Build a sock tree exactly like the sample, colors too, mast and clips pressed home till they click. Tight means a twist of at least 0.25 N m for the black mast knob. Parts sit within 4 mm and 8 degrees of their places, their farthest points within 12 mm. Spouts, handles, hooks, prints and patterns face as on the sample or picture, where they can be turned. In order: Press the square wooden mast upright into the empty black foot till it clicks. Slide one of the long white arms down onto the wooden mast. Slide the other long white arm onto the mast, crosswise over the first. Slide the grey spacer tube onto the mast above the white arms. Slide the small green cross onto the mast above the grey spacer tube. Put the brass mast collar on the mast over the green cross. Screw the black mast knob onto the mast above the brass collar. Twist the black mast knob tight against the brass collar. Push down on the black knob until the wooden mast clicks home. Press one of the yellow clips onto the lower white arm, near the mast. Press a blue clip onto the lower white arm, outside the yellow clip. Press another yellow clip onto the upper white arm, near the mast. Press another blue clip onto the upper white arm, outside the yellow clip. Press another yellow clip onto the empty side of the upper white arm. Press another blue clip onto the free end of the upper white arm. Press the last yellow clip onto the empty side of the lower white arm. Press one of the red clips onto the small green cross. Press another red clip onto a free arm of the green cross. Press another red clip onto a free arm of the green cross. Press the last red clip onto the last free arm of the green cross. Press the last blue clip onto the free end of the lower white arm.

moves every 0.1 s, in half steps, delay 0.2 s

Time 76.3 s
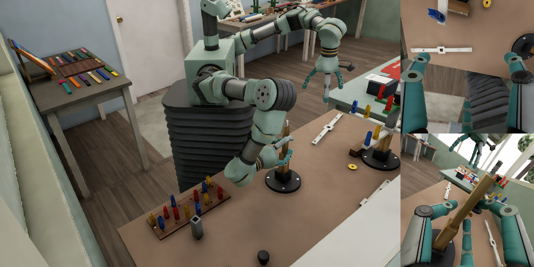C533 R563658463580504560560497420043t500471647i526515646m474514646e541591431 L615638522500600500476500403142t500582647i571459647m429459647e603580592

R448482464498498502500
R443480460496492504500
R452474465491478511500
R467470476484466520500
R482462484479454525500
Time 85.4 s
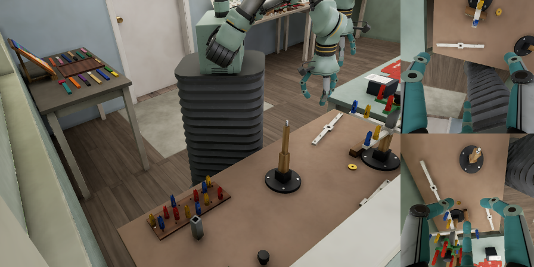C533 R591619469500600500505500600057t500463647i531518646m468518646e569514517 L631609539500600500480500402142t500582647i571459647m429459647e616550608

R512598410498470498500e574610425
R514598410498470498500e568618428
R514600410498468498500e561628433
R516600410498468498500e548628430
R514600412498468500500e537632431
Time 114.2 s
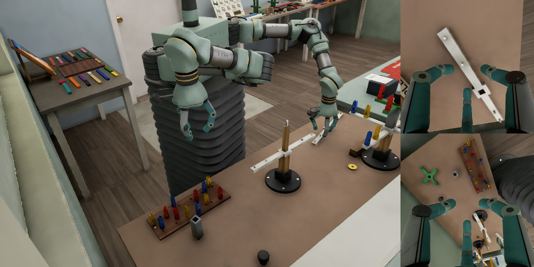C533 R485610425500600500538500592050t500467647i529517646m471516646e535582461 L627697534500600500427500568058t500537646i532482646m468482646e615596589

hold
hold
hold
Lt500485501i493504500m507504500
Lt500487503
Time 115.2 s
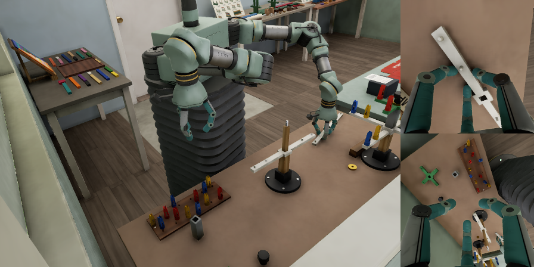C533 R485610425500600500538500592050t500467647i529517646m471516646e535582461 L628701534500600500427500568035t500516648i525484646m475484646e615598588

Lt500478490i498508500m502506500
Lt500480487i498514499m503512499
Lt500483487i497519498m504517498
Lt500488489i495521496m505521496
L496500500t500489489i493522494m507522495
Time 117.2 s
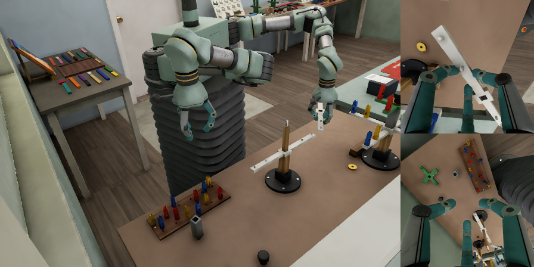C533 R485610425500600500538500592050t500467647i529517646m471516646e535582462 L612664510500600500404500529033t500519646i525489647m476489647e616580578

L429428401500456502500
L428428399500458502500
L431428401500456500500
L431430401500458500500
L431428401500458500500
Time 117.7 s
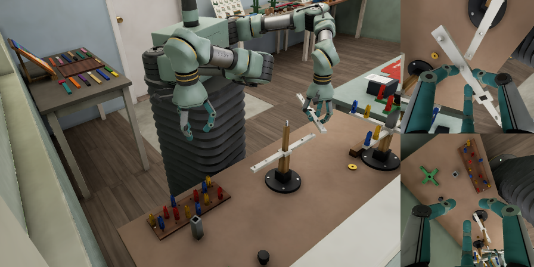C533 R485610425500600500538500592050t500467647i529517646m471516646e535582462 L597649488500600500400500497033t500519646i525489647m476489647e612573558

L429430401500458500500
L429428401500458500500
L429430401500458500500
L433434405500458500500
L440444416500464500500
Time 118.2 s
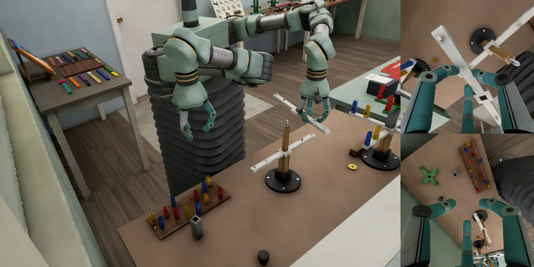C533 R485610425500600500538500592050t500467647i529517646m471516646e535582462 L583634466500600500406500466033t500519646i525489647m476489647e601566536

L450458431498470500500
L467482457498482500500
L484502480498490500500
L496512498
L500508504
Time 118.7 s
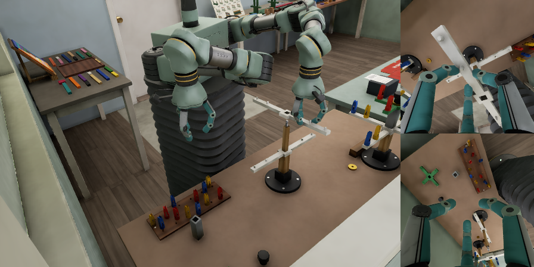C533 R485610425500600500538500592050t500467647i529517646m471516646e535582462 L572625450500600500416500445033t500519646i525489647m476489647e586561520

hold
hold
hold
hold
hold
hold
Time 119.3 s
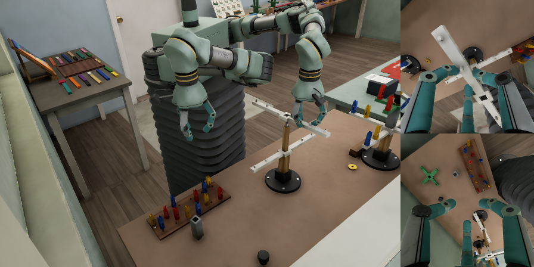C533 R485610425500600500538500592050t500467647i529517646m471516646e535582462 L572627449500600500417500445033t500519646i525489647m476489647e586563519

L501498508
hold
L501498506
hold
hold
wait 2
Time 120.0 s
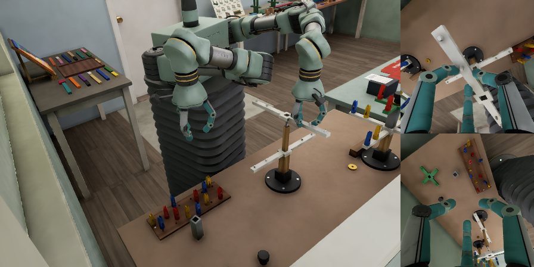C533 R485610425500600500538500592050t500467647i529517646m471516646e535582462 L573627450500600499417499445033t500519646i525489647m476489647e586563520

hold
L500502504504500498500
L501504506507498493500
L503508506509498491500
L503506506509498493500
L502506504
L500506504504500498500
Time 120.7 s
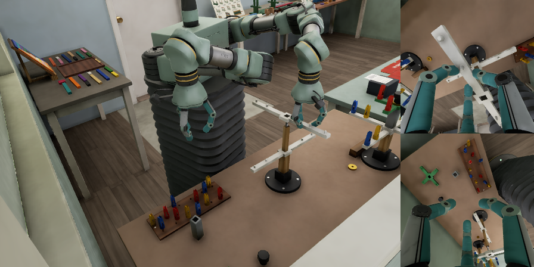C533 R485610425500600500538500592050t500467647i529517646m471516646e535582462 L573628450503600503417505444033t500519646i525489647m476489647e584562518

L500512504
L500518504
L498522504
L498524504
L498522504
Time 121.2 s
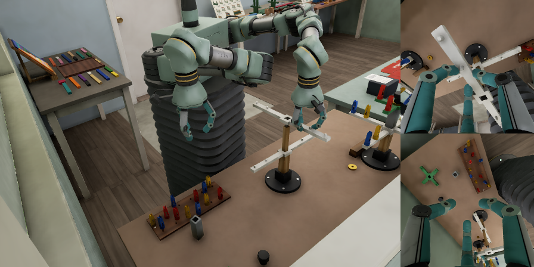C533 R485610425500600500538500592050t500467647i529517646m471516646e535582462 L573632450505600506417507444033t500519646i525489647m476489647e583564516

L500520504
L498516504
L498516504
L498510504
hold
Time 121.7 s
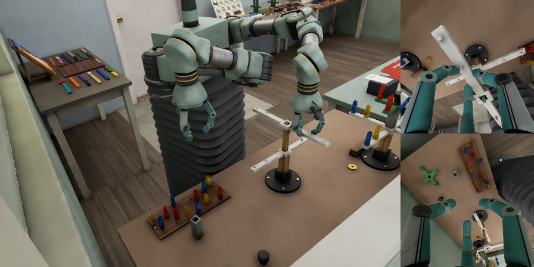C533 R485610425500600500538500592050t500467647i529517646m471516646e535582462 L573637450505600506417507444033t500519646i525489647m476489647e584567516

hold
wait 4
L500524504
L500552504
L501584506500498500500
L500596504
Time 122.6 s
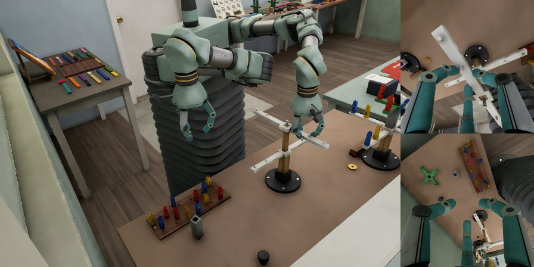C533 R485610425500600500538500592050t500467647i529517646m471516646e535582462 L573640450505600506417507444033t500519646i525489647m476489647e584568516

L498592504
L498580504
L498556504
L498536504
L500516504
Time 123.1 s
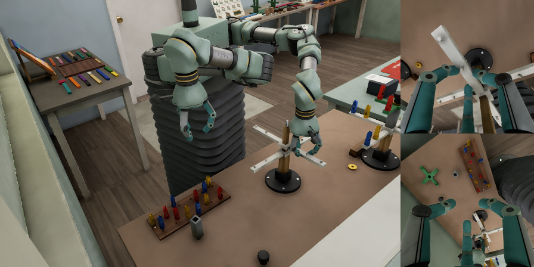C533 R485610425500600500538500592050t500467647i529517646m471516646e535582462 L573659451505600506418507444033t500519646i525489647m476489647e584581514

L500506504
L500500504500498500500
hold
hold
Lt500503500i507496500m492496500
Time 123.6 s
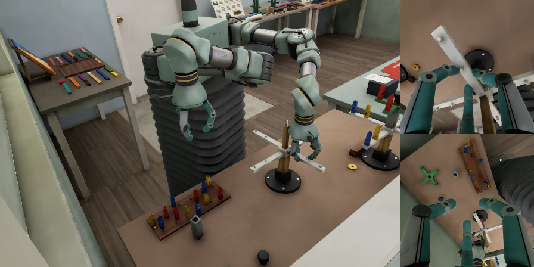C533 R485610425500600500538500592050t500467647i529517646m471516646e535582462 L574663451505600506418507443033t500519646i525489647m476489647e584584514

Lt500515499i512493500m488493500
Lt500513497i512493499m488493499
Lt500514498i509494500m491494500
Lt500502501i500498500m500498500
Lt500496502i496500500m504500500
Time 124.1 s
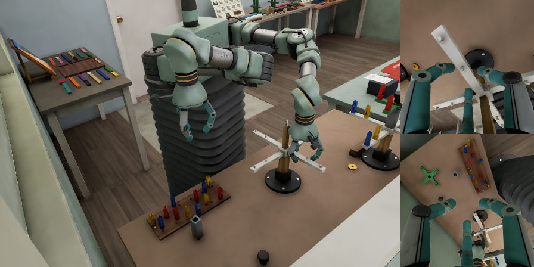C533 R485610425500600500538500592050t500467647i529517646m471516646e535582462 L574663451505600506418507443057t500532645i535483646m465483647e584584514

Lm505501500
Lt500496501i496501501
Li498500500
Lt500499500
Lm501500500
hold
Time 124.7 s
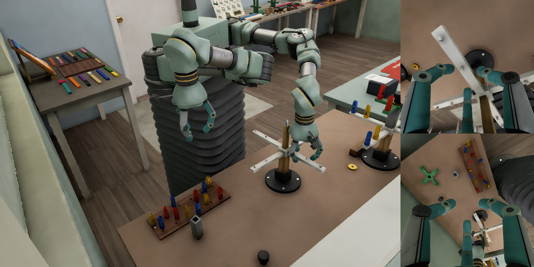C533 R485610425500600500538500592050t500467647i529517646m471516646e535582462 L574663451505600506418507443051t500528646i531482646m469482647e584584514

hold
L496498502
L494498501
L492498499
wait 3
L502496504
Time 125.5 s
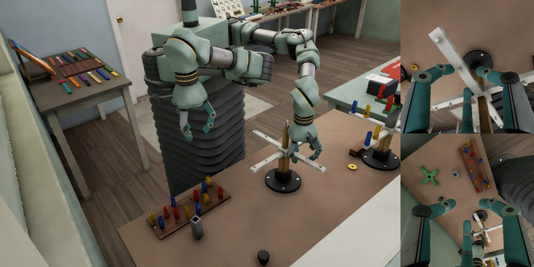C533 R485610425500600500538500592050t500467647i529517646m471516646e535582462 L573663450505600506418507443051t500528646i531482646m469482647e583584513

L505496506
hold
hold
hold
hold
L501480508t500505500i497501500m503501499
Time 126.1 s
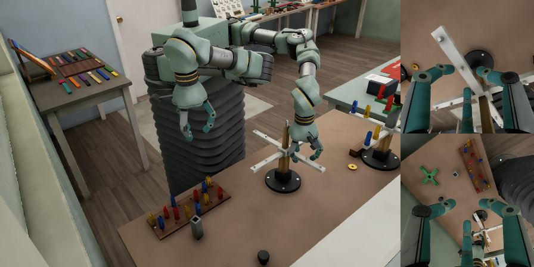C533 R485610425500600500538500592050t500467647i529517646m471516646e535582462 L573663450505600506418507443051t500528646i531482646m469482647e584584514

L508460515
L524446538m502501500
L543442562t500501500
L560444584
L567444595
L569446599498502502500
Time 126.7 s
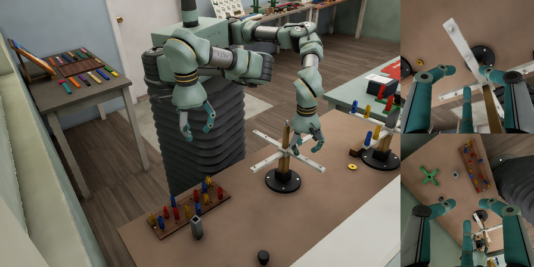C533 R485610425500600500538500592050t500467647i529517646m471516646e535582462 L578655457505600506418507443050t500533646i528483646m471483647e592576522

L568446601
L564446603496502504500
L560446606
L552446609496500504500e547474617
L547446611e539476618
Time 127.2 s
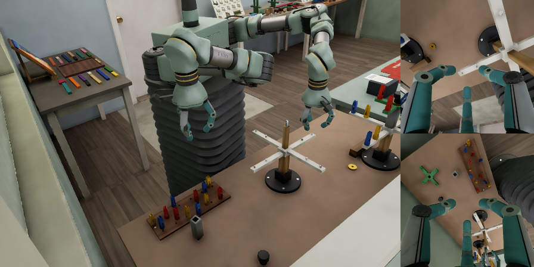C533 R485610425500600500538500592050t500467647i529517646m471516646e535582462 L592643478503600504418505444050t500533646i528483646m471483647e606567546

L537444615496502502500
L529444615498502502500
L517446619498502502500
L509446620498500502500
L502448623
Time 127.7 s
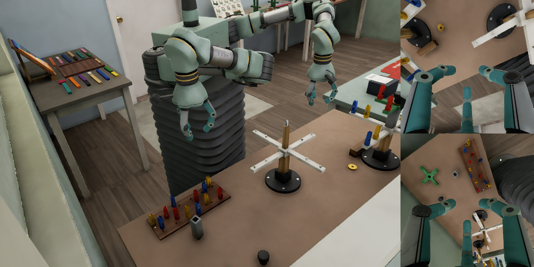C533 R485610425500600500538500592050t500467647i529517646m471516646e535582462 L601632502501600501417501444050t500533646i528483646m471483647e612561573

L498448621500500502500
L494448621
L493450616
L492454604
L492462585
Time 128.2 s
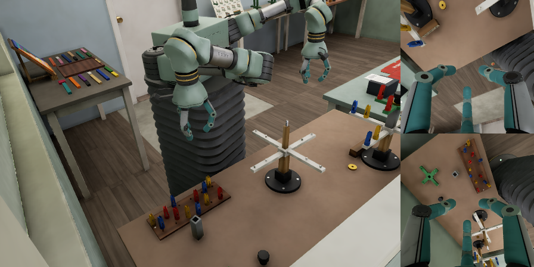C533 R485610425500600500538500592050t500467647i529517646m471516646e535582462 L602622526500600499417500444050t500533646i528483646m471483647e611558596

L493472563
L495480543
hold
hold
hold
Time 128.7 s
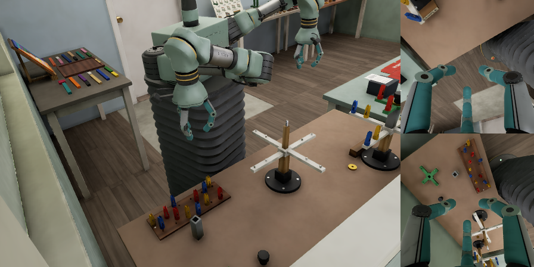C533 R485610425500600500538500592050t500467647i529517646m471516646e535582462 L600615544500600500417500445050t500533646i528483646m471483647e606558615

hold
hold
hold
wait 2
L494496499
hold
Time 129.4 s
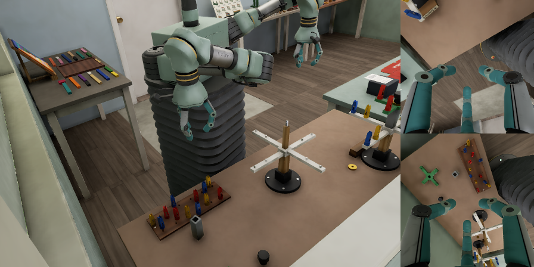C533 R485610425500600500538500592050t500467647i529517646m471516646e535582462 L600614545500600500417500444050t500533646i528483646m471483647e606558615

hold
L496496498
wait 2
B499500503
B497500512
B493500527
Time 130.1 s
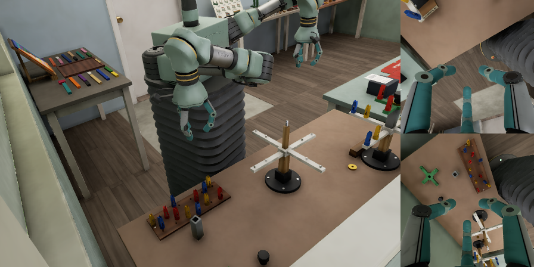C533 R485610425500600500538500592050t500467647i529517646m471516646e535582462 L600614544500600500417500444050t500533646i528483646m471483647e606558615

B489500542
B485499555
B483499565
B481499573
B480499576
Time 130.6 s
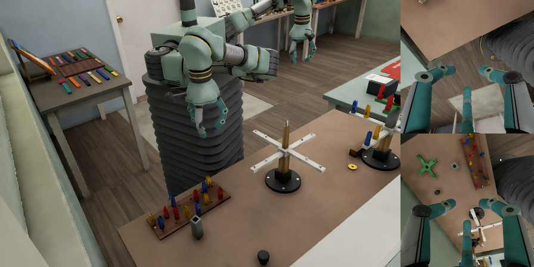C533 R498610430500600500526500597050t500467647i529517646m471516646e543582475 L596614563500600500425500434050t500533646i528483646m471483647e590558637

B479498577
B480498574
B482499568
B485499557
L500498498 B488499545
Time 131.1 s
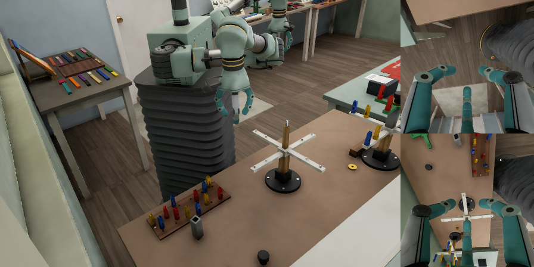C533 R518609443500600500502500600050t500467647i529517646m471516646e551582494 L581614596500600500443500418050t500533646i528483646m471483647e562558663

B492500532
B496500517
hold
hold
hold
